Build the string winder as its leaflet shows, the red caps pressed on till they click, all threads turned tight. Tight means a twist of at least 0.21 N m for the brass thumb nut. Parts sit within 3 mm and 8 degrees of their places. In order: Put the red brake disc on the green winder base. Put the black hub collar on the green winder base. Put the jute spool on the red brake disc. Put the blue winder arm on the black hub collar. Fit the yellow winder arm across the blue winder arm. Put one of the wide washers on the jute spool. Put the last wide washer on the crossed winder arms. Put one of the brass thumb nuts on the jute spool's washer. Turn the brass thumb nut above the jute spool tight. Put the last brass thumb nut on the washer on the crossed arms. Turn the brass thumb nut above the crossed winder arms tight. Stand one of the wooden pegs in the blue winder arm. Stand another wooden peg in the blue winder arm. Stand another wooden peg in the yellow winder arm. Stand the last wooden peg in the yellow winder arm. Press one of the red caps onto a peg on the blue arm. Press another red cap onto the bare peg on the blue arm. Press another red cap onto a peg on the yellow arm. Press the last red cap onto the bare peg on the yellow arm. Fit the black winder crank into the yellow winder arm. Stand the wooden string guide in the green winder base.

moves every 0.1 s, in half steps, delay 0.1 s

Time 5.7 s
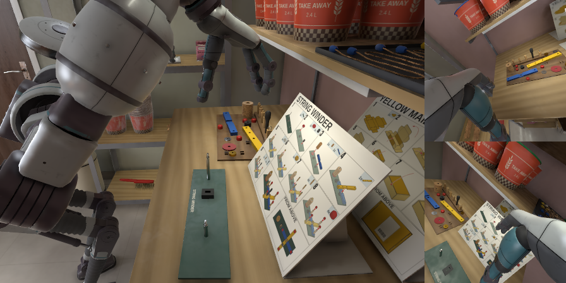C528 R515539380500600500591500542119t521486652i530630654m506630655e425568330 L441550530500600500409500459119t521514652i530370654m506370654e377522625

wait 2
R500502500e500500500 L500502500e500498500
Re499500498 Le498494501
Re500500497 Le498488504
Re500500497 Le498486504
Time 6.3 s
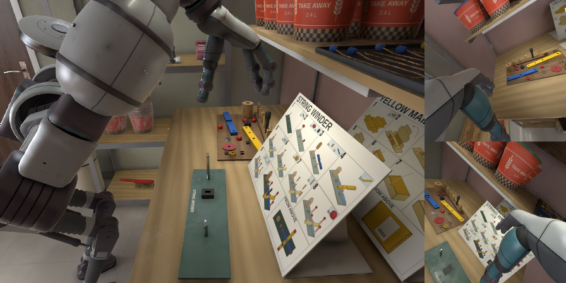C528 R515539380500600500591500542119t521486652i530630654m506630655e425568330 L441550530500600500409500459119t521514652i530370654m506370654e377521625

R501502502e500500497 L500502500e498484504
Re500500497 Le498484504
Re499498498 Le495478504
Re500500500 Le498478504
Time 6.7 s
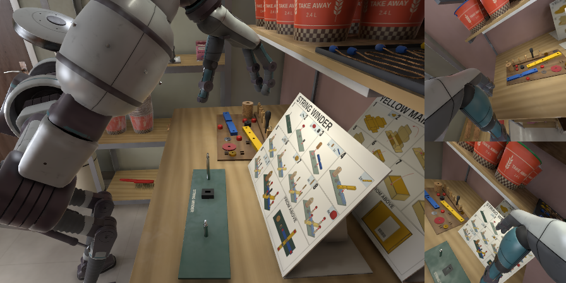C528 R515539380500600500591500542119t521486652i530630654m506630655e425567330 L441550530500600500409500459119t521514652i530370654m506370654e376517626

Re500502500 Le498476504
Re500500500 Le498474504
R500502500e501502502 Le498476504
Re500502503 Le498476504
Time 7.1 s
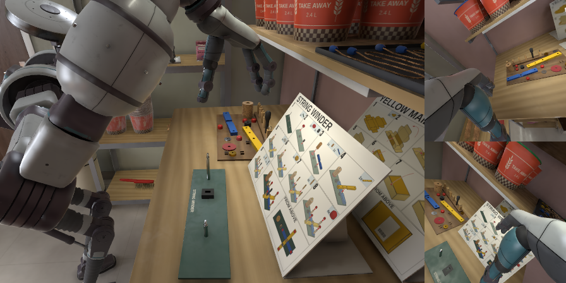C528 R515539379500600500591500542119t521486652i530630654m506630655e425568330 L441550530500600500409500459119t521514652i530370654m506370654e376512627

Re500500503 Le498476504
Re500500503 L500500500e497476502
R500500500e500500503 Le498478501
Re500500503 L500498500e500480503
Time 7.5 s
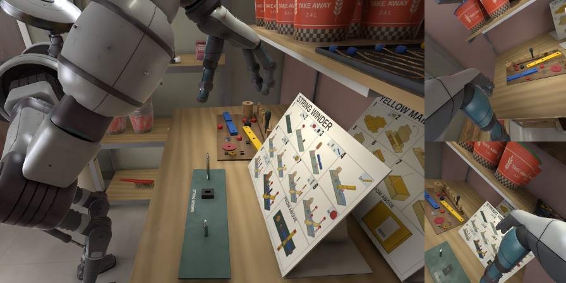C528 R515539379500600500591500542119t521486652i530630654m506630655e425568330 L441550530500600500409500459119t521514652i530370654m506370654e375507627

R498498501e500498503 Le498482501
R500498500e500500503 Le498486501
R500498500 L500500500
R500496500e498498501 Le500492500
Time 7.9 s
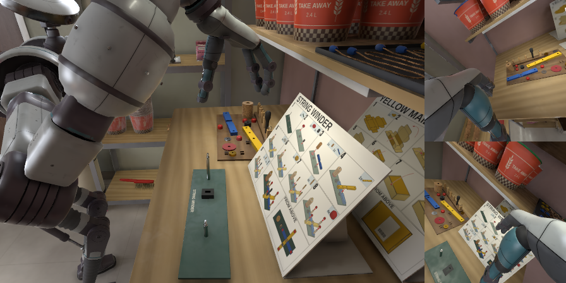C528 R515539379500600500591500542119t521486652i530630654m506630655e425568331 L441550530500600500409500459119t521514652i530370654m506370654e375504627

hold
hold
hold
hold
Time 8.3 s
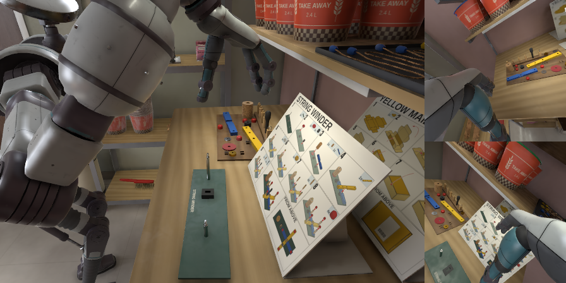C528 R515539380500600500591500542119t521486652i530630654m506630655e425568331 L441550530500600500409500459119t521514652i530370654m506370654e375503628

hold
Ri499500500m500492500
Ri496500500m500468494
R500500500i493500499m501438471
Ri493500499m502435445
Rm502459451
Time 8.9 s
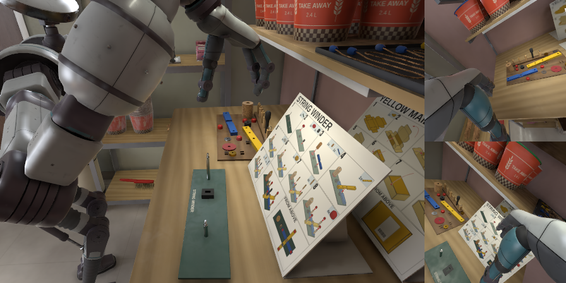C528 R515539380500600500591500542098t521486652i525629653m506581639e425568331 L441550530500600500409500459119t521514652i530370654m506370654e375503628

hold
Rm501497491
Rm501499493
hold
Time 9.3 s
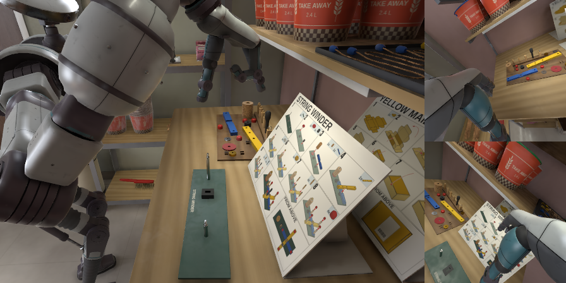C528 R515539380500600500591500542085t521486652i522629653m508555598e425568331 L441550530500600500409500459119t521514652i530370654m506370654e375503628

hold
hold
hold
R500500507500502500500t500503501i500490502
R502504519500506500500t500506501i500487502
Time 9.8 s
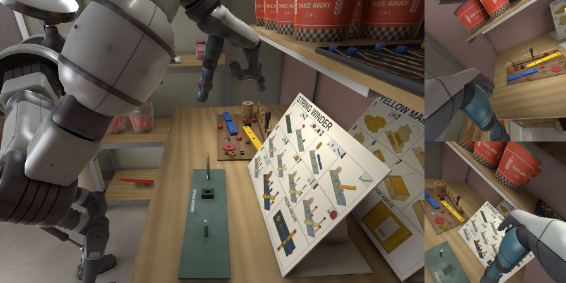C528 R515539380500600500591500541085t521486652i522629653m509555593e425567331 L441550530500600500409500459119t521514652i530370654m506370654e375503628

R503516533500510500500t500509501i500485501
R504532548500514500500t500511500i500488500
R505552562500518500500t500511500i500489500
R503566573500520500500t500511500i500489496
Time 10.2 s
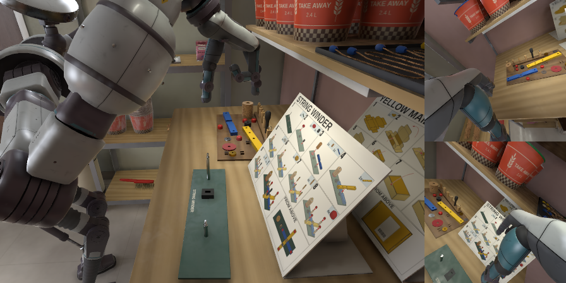C528 R515544388500600499594501533065t522497653i522611654m509555593e425568331 L441550530500600500409500459119t521514652i530370654m506370654e375503628

R501576580502520499500t500511500i501489491
R501580583502522499500t500510499i500494493
R502582584502522499500t500510494i500496492
R502578584502520499500t501511487i500498495
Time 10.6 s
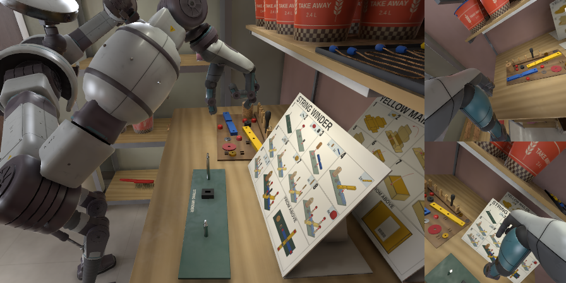C528 R516560405499600499598501518045t522511653i522599647m509555593e425569331 L441550530500600500409500459119t521514652i530370654m506370654e375503627

R502566574502516499500t502513496i501491497m500500499
R502554562502514499500t499496504i500500498m499500500
R503546553502512499500t499496503i500501499m499500500
R502542549502512499500t500499492m500500501e496360498
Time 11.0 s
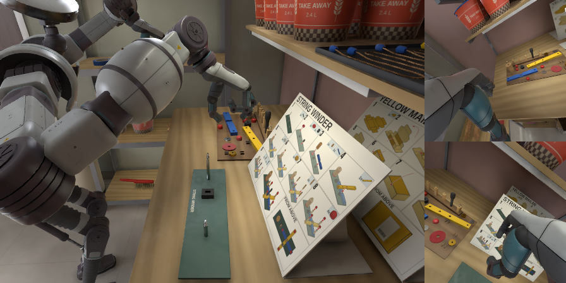C528 R516575419500600499600500506036t522518650i523594642m508555593e424552329 L441550530500600500409500459119t521514652i530370654m506370654e375503628

R501538547503512500500t500513495i501491498m501500498e505360514
R502542552503512500500t500500498i500501500m501500500e519376528
R505540552502510499500t500500498i500500499
R505546556502512499500t500496496i499506501
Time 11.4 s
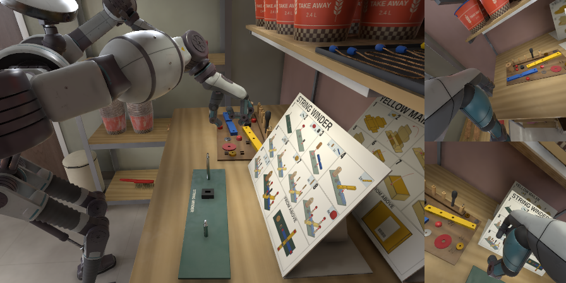C528 R516583430500600499600500497031t522522645i524593641m509555592e427524334 L441550530500600500409500459119t521514652i530370654m506370654e375503627

R504550565502516499500
R502556572501516502500
R502560579501516502500
R501564580502518499500
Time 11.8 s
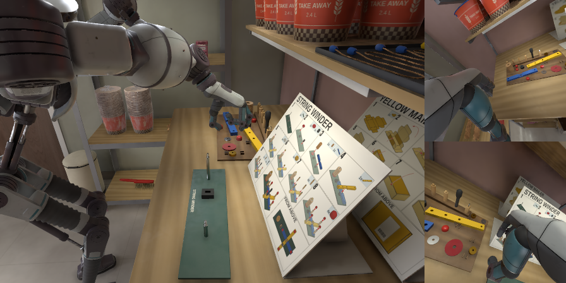C528 R517595444499600499599501486035t522520640i523597642m509554593e441505352 L441550530500600500409500459119t521514652i530370654m506370654e375503627

R500564576502516499500t501500500
R499558564502512499500
R497548548500508500500
R494536535500506500500
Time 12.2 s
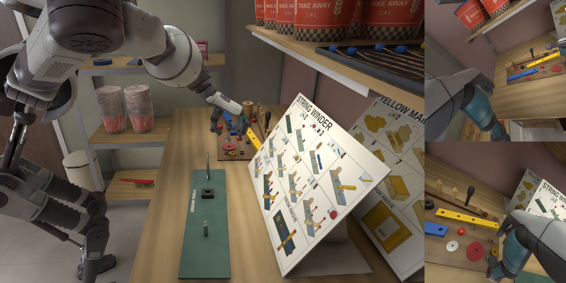C528 R517608460499600500597500476035t523520640i523597642m509554593e455500371 L441550530500600500409500459119t521514652i530370654m506370654e375503627

R497524522
R499514516
R500506507
hold
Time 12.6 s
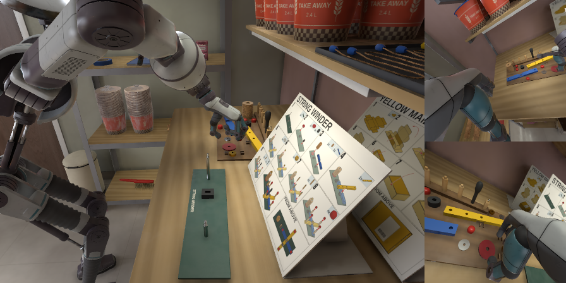C528 R516613464500600499597500474035t523520640i523597642m509554593e458500376 L441550530500600500409500459119t521514652i530370654m506370654e375503628

hold
hold
hold
R500510503
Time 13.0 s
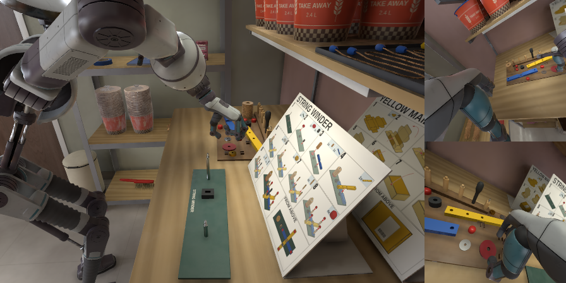C528 R516613464500600500597500474035t523520640i523597642m509554593e458500376 L441550530500600500409500459119t521514652i530370654m506370654e375503628

R500518507
R500522507
R501520504
R500514500
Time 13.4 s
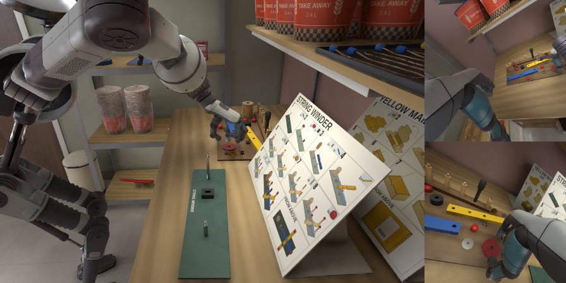C528 R516617465499600500597500474035t523520640i523597642m509554593e460501378 L441550530500600500409500459119t521514652i530370654m506370654e375503628

hold
hold
hold
hold
R500502500
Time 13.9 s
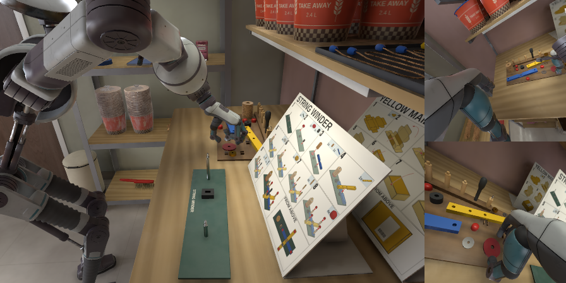C528 R516618465500600500597500474035t523520640i523597642m509554593e460501378 L441550530500600500409500459119t521514652i530370654m506370654e375503628

R500506500
R500508500
R500508500
R500508500
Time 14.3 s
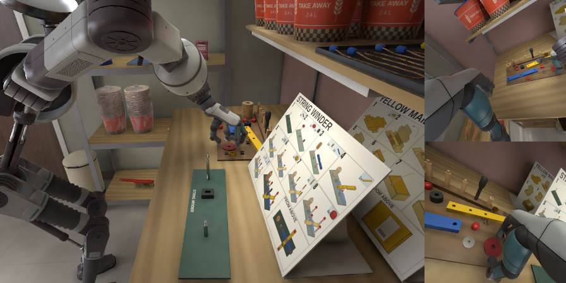C528 R516619465500600500597500474035t523520640i523597642m509554593e461502379 L441550530500600500409500459119t521514652i530370654m506370654e375503628

R500510500
R500510500
R500510500
R500510500
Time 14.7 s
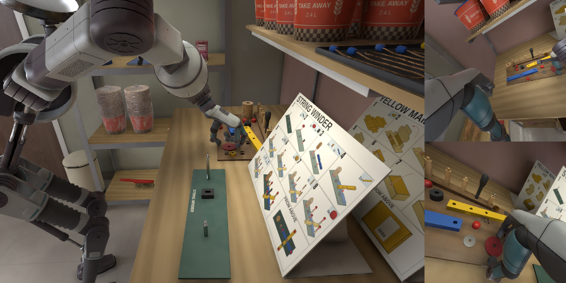C528 R516621465500600500597500474035t523520640i523597642m509554593e462503379 L441550530500600500409500459119t521514652i530370654m506370654e375503628

R500510500
R500508500
R500500500
hold
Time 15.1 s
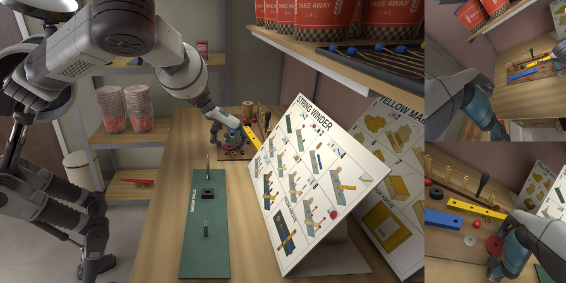C528 R516622465500600500597500474035t523520640i523597642m509554593e462503380 L441550530500600500409500459119t521514652i530370654m506370654e375503628

hold
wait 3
Rt500501497i501498497
R500504500t499501500i500498500
R500506500500502500500t500504499i501495499m500500497
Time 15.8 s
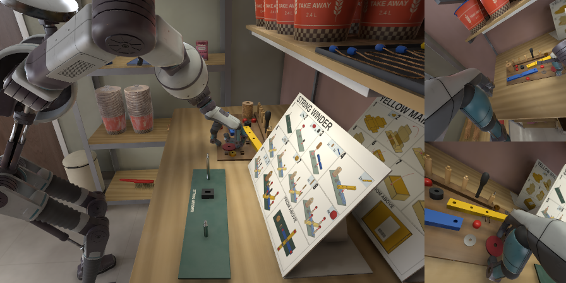C528 R516622465500600500597500474033t523521639i523595640m509554593e462504380 L441550530500600500409500459119t521514652i530370654m506370654e375503628

Rt500506499i500494499m500499496
Ri501495498
R500504500m500500496
Rt501500500i500501500m500500496
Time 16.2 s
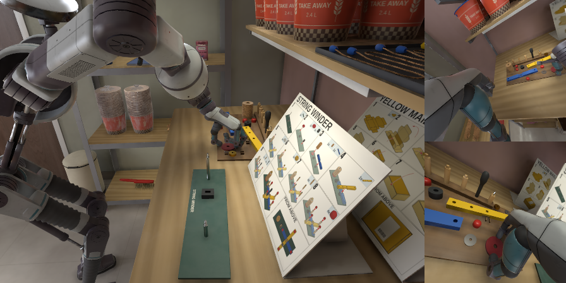C528 R516623465500600500596500473026t523525638i524590639m509554588e463504380 L441550530500600500409500459119t521514652i530370654m506370654e375503628

Rt501500500m500500496
Rt500500499i500500499m500500496
Rm500501497
R500502500t500501499
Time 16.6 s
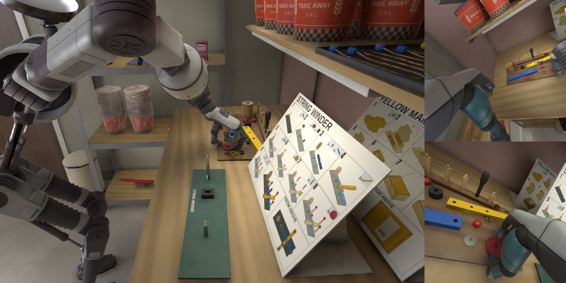C528 R516623465500600500596500473027t524525637i524591638m509554583e463504380 L441550530500600500409500459119t521514652i530370654m506370654e375503628

R500504500t500501499
R500504500i500499499
R500504500t500501499
hold
Rm500500501
Ri500499499
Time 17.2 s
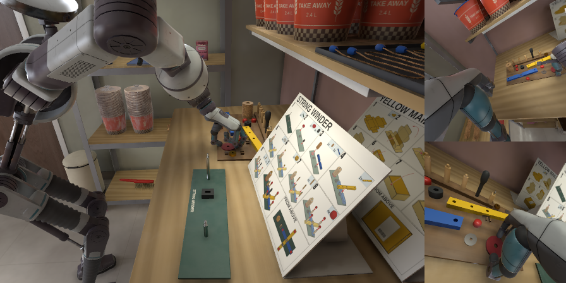C528 R516623465500600500596500473027t523525636i524591637m509555583e463504380 L441550530500600500409500459119t521514652i530370654m506370654e375503628

hold
Rt501501499
hold
R500500500
R500494500
R500488500
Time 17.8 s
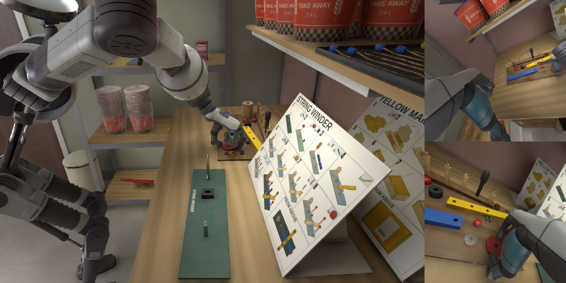C528 R516623465500600500596500473027t524525635i524591636m509555584e463504380 L441550530500600500409500459119t521514652i530370654m506370654e375503628

R498480497t500502499i500499499
R494474489500502500500i500498499m500500499
R488466471500506500500t500503499m500500497
R481460452500512500500t500504497i501495497
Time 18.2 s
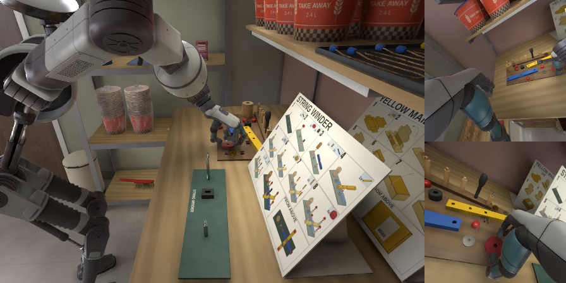C528 R515619464500600500596500472027t524526635i524591636m509555583e459502376 L441550530500600500409500459119t521514652i530370654m506370654e375503628

R472456431500518500500i501495498m500501497
R467456414500524500500t500506498i501494498m500501498
R464454404500528500500
R463456400498530501500m500500499
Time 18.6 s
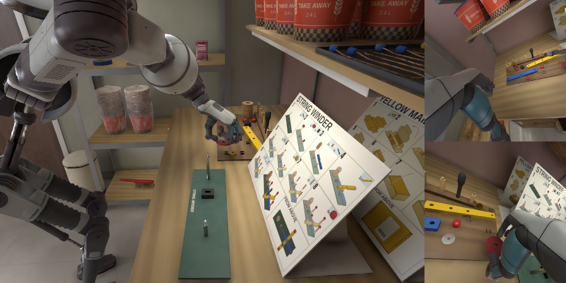C528 R509609448500600501591500459027t524526634i525591635m509556580e447504358 L441550530500600500409500459119t521514652i530370654m506370654e375503628

R466456400498530501500
R468454406498530501500
R473458415497526502500
R476464425497522502500
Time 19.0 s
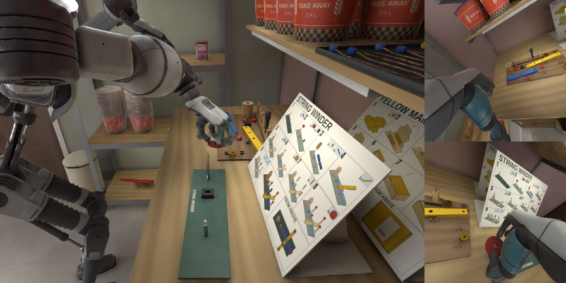C528 R502599427500600501580500440027t524525634i525591635m509556579e432516340 L441550530500600500409500459119t521514652i530370654m506370654e375503628

R480478435497518502500e457562454
R483492445498514501500
R487500460497512500500e476560473
R491508475497508500500e487518490
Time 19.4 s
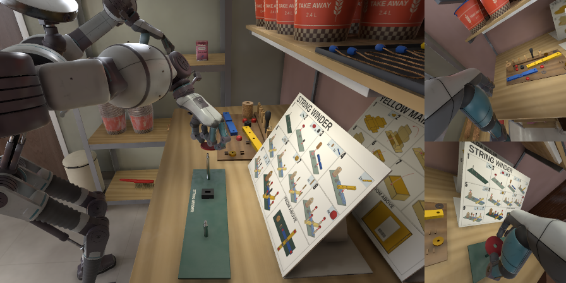C528 R498595415500600502572501431027t524525634i525591635m509556579e424533331 L441550530500600500409500459119t521514652i530370654m506370654e375503628

R495508484e490490497
R497504492e494490499
R498502497498502501500e500496500
Re503500500
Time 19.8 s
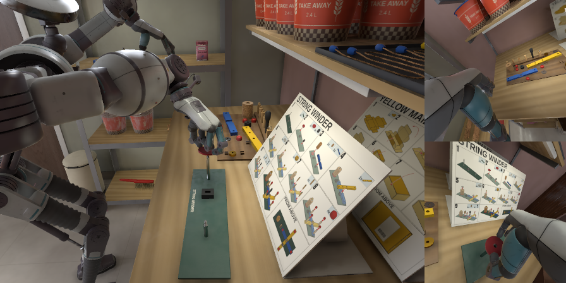C528 R497597412500600500570500429027t524525634i525591635m509556579e423531330 L441550530500600500409500459119t521514652i530370654m506370654e375503628

hold
hold
R500500500
hold
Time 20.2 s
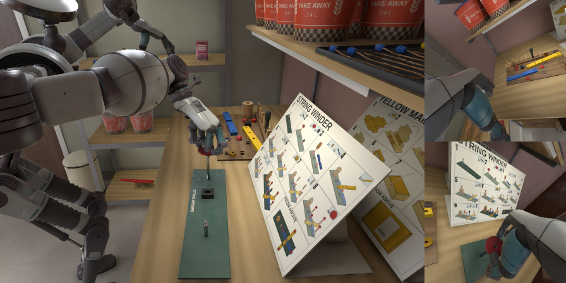C528 R497597411500600500570500428027t524525634i525591635m509556579e423531330 L441550530500600500409500459119t521514652i530370654m506370654e375503628

hold
hold
R503504498e500484503
R504506499e499470506
R503508500e499470506
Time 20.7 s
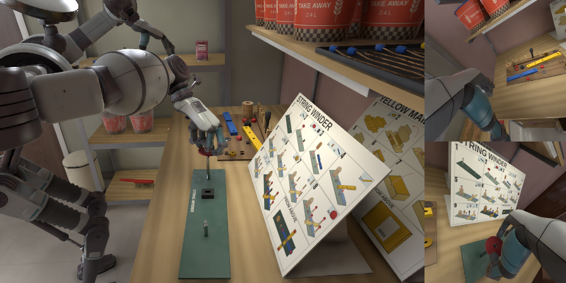C528 R498597411500600500570500428027t524525634i525591635m509556579e423528331 L441550530500600500409500459119t521514652i530370654m506370654e375503628

R500510500e499478506
R502510499e501486504
R502512499e503502500
R500512500e502506499
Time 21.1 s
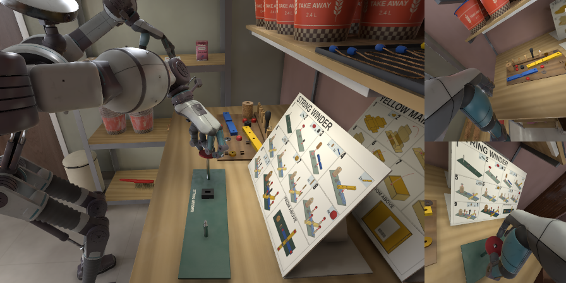C528 R498599411500600500570500428027t524526634i525591635m509556579e423526332 L441550530500600500409500459119t521514652i530370654m506370654e375503628

R500512500
R500510500
R501508502
R500510500
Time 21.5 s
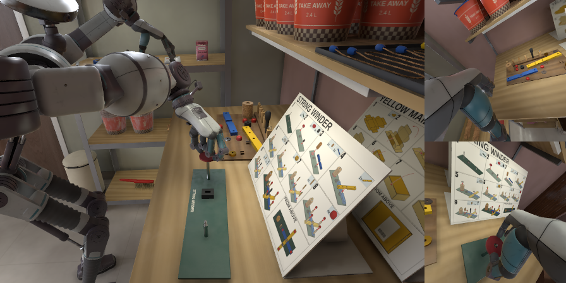C528 R498602411500600500570500428027t524526634i525591635m509556579e423527332 L441550530500600500409500459119t521514652i530370654m506370654e375503628

R500500500
Rt502506498
hold
hold
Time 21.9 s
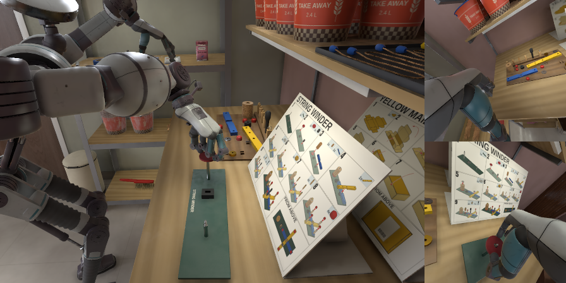C528 R498602411500600500570500428027t524525634i525591635m509556579e423527332 L441550530500600500409500459119t521514652i530370654m506370654e375503628

hold
hold
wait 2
R501502502
R501504502
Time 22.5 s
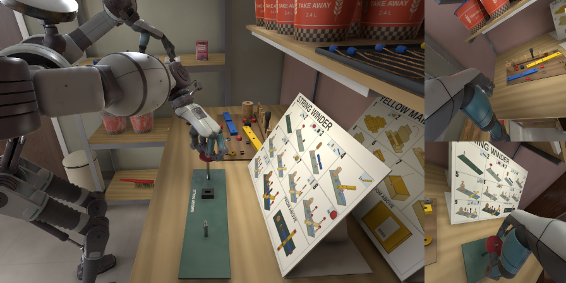C528 R498602411500600500570500428027t525525634i525591636m509556579e424527332 L441550530500600500409500459119t521514652i530370654m506370654e375503628

hold
R500504500
R499502498
hold
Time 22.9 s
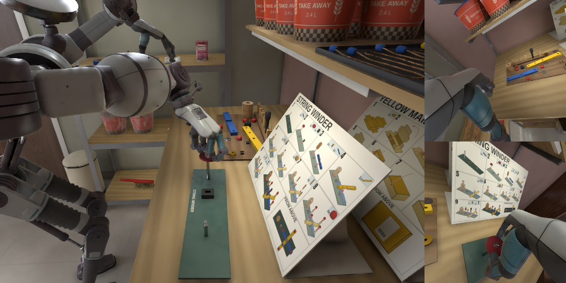C528 R498602412500600500570500428027t525526634i525591636m509556579e424527332 L441550530500600500409500459119t521514652i530370654m506370654e375503628

R499500498
R500502497
hold
R502504499
